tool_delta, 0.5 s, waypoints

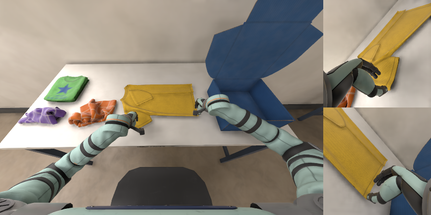R 203 510 340, 0 100 0, -1 0 100, 31, tips 12 18 105, 18 61 105, 3 62 106. L -137 510 256, 1 100 0, 1 0 -100, 31, tips 13 -17 104, 18 -62 106, 3 -61 105. Base. Head 0 48. Camera 563, 0 82 58, 100 0 0

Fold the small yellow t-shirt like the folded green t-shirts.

R501501541t500500500i500500500m500499500 L497500541500500500501t500501500i500500500m500500500 B500500500
